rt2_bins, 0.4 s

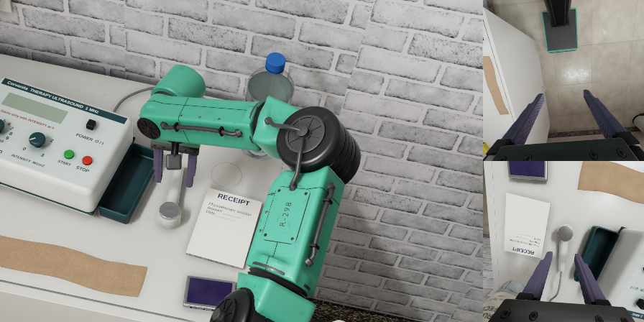R 255 -594 77, 0 0 -100, 100 6 0, 44. L 391 -7 307, 0 0 -100, 0 100 0, 80. Camera 101 235 1242, 3 -61 -79, -98 -18 10

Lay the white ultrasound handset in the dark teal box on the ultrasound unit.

0 128 129 97 128 128 128 115 128 128 128 128 128 128 0
